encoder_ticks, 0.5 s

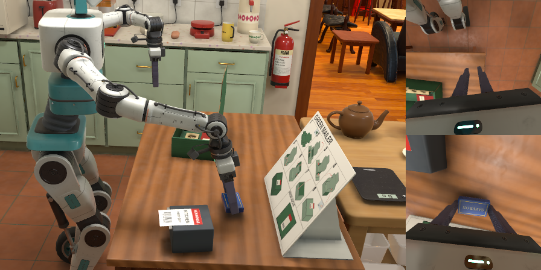R joints 69 66 -77 57 89 -66 -8, 538 -583 833, 24 0 -97, 3 100 1, 89. L joints 88 58 -84 129 90 -93 71, 357 219 947, 4 0 -100, 0 100 0, 26. Torso joints 364. Base. Camera 220 -1794 1614, 16 90 -41, 99 -15 5
2830,2796,1170,2701,3056,1299,1957,89,3054,2714,1088,3517,3073,988,2853,26,364,0,0,2048

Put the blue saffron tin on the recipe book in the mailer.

2922,2824,1211,2742,3022,1167,1976,83,3054,2714,1088,3517,3073,988,2853,26,364,0,0,2048
